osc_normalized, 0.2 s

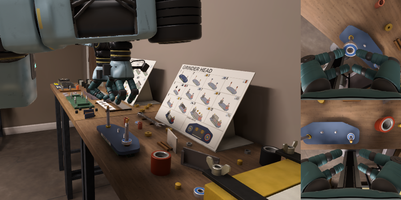R 355 -13 166, 1 0 -100, 0 -100 0, 31, tips 19 -24 109, 19 23 109, -19 23 109, -19 -23 109. L 359 165 137, 0 0 -100, 71 -70 0, 19, tips 19 17 109, 19 -19 110, -19 -10 106, -19 10 106. Base. Camera 110 -666 334, 46 86 -21, 89 -46 3

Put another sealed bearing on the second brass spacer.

[0.000, 0.000, 0.000, 0.000, 0.000, 0.000, 0.45, 0.000, 0.000, 0.000, 0.000, 0.000, 0.000, 0.000, 0.000, 0.000, 0.000, 0.000, 0.000, 0.001, -0.001, -0.017, 0.000, 0.000, 0.000, 0.92, 0.000, 0.000, 0.000, 0.000, 0.000, 0.000, 0.000, 0.000, 0.000, 0.000, 0.000, 0.000, 0.000, 0.000, 0.000]
